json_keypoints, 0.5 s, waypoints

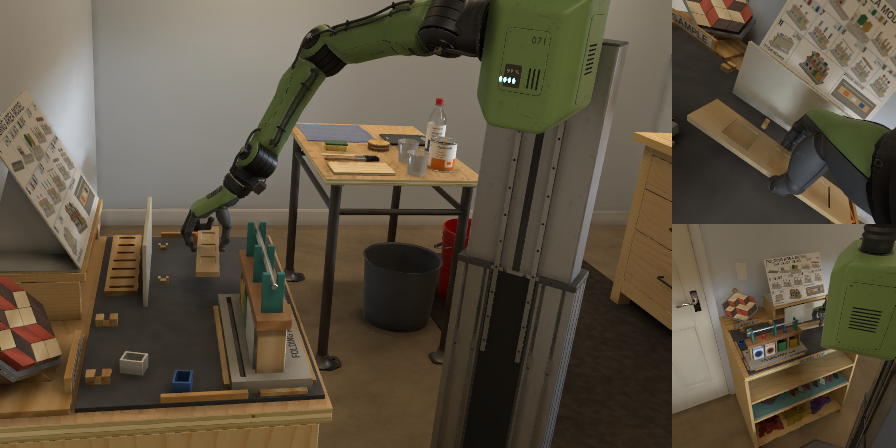R 229 -609 76, 0 0 -100, 68 -73 0, 45, tips 16 16 125, 19 76 124, 3 75 126, -10 40 66. Base. Camera 1404 378 701, -82 -46 -34, -52 85 8
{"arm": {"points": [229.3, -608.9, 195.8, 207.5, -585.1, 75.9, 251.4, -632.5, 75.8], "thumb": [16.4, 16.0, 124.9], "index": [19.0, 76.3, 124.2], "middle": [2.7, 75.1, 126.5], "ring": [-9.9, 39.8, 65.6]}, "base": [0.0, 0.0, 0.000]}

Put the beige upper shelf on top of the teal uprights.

{"arm": {"points": [228.3, -608.9, 205.8, 212.3, -591.0, 85.6, 246.2, -627.5, 86.0], "thumb": [16.8, 21.6, 124.5], "index": [20.4, 73.0, 124.9], "middle": [2.8, 71.1, 125.5], "ring": [-9.9, 39.8, 64.9]}}
